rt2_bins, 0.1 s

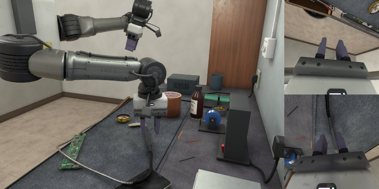R 623 71 823, -1 1 -100, -75 -66 0, 30. L 323 348 1027, -31 -8 -95, 42 -91 -6, 30. Base. Camera 959 -408 1117, -58 76 -30, 80 60 -1

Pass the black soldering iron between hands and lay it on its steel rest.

0 128 128 124 128 128 128 173 128 128 128 128 128 128 174 128 128 128
